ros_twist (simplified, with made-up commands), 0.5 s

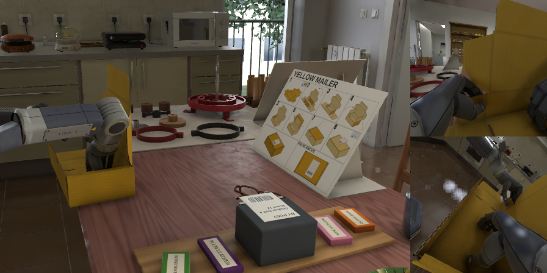R 520 26 767, -2 1 -100, -8 100 1, 72, tips 15 3 124, 21 90 126, 4 89 124, -12 91 122, -27 92 108. L 577 213 810, 42 -68 -60, -88 -14 -46, 6, tips 16 -37 124, 23 -60 126, 4 -56 124, -12 -53 122, -27 -54 109. Base. Camera 391 -1042 1219, 36 89 -30, 93 -37 1

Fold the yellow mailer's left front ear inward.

right_twist: {linear: {x: 0.002, y: 0.001, z: 0.007}, angular: {x: -0.04, y: 0.44, z: 0.10}}
right_gripper: {position: 0.073}
right_thumb: {thumb_x: 0.000, thumb_y: 0.000, thumb_z: 0.000}
right_index: {index_x: 0.000, index_y: 0.000, index_z: 0.000}
right_middle: {middle_x: -0.002, middle_y: 0.004, middle_z: 0.001}
right_ring: {ring_x: 0.000, ring_y: 0.000, ring_z: 0.000}
right_little: {little_x: 0.000, little_y: 0.000, little_z: 0.000}
left_twist: {linear: {x: -0.015, y: 0.032, z: 0.001}, angular: {x: -0.10, y: 0.60, z: -0.19}}
left_gripper: {position: 0.030}
left_thumb: {thumb_x: -0.001, thumb_y: 0.013, thumb_z: 0.002}
left_index: {index_x: -0.004, index_y: -0.011, index_z: -0.002}
left_middle: {middle_x: 0.000, middle_y: -0.016, middle_z: 0.001}
left_ring: {ring_x: 0.000, ring_y: -0.019, ring_z: -0.001}
left_little: {little_x: 0.001, little_y: -0.024, little_z: 0.000}
cmd_vel: {linear: {x: 0.000, y: 0.000}, angular: {z: 0.000}}
